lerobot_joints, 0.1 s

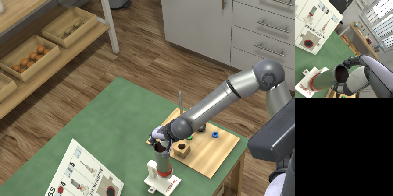R joints 155 23 26 116 -85 -43 89, 504 -117 235, 0 0 -100, 96 -27 0, 43, tips 12 12 104, 21 67 105, 6 68 105, -8 36 46. Torso joints 827. Base. Camera 52 589 1401, 38 -56 -73, -89 -44 -12
{"j1.pos": 154.9, "j2.pos": 22.7, "j3.pos": 26.3, "j4.pos": 116.3, "j5.pos": -84.7, "j6.pos": -43.2, "j7.pos": 88.9, "grip.pos": 54, "thumb_x.pos": 12.2, "thumb_y.pos": 11.5, "thumb_z.pos": 104.2, "index_x.pos": 21.3, "index_y.pos": 66.9, "index_z.pos": 105.4, "middle_x.pos": 5.7, "middle_y.pos": 67.7, "middle_z.pos": 105.2, "ring_x.pos": -8.3, "ring_y.pos": 35.9, "ring_z.pos": 46.4, "t1.pos": 827.4, "forward.pos": 0.0, "left.pos": 0.0, "turn_left.pos": 0.0}

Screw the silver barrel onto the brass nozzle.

{"j1.pos": 151.5, "j2.pos": 9.3, "j3.pos": 27.4, "j4.pos": 107.6, "j5.pos": -70.5, "j6.pos": -59.9, "j7.pos": 113.4, "grip.pos": 36, "thumb_x.pos": 15.3, "thumb_y.pos": 40.9, "thumb_z.pos": 96.6, "index_x.pos": 19.2, "index_y.pos": 52.4, "index_z.pos": 102.3, "middle_x.pos": 4.4, "middle_y.pos": 52.1, "middle_z.pos": 101.0, "ring_x.pos": -8.2, "ring_y.pos": 36.0, "ring_z.pos": 46.4, "t1.pos": 827.7, "forward.pos": 0.0, "left.pos": 0.0, "turn_left.pos": 0.0}
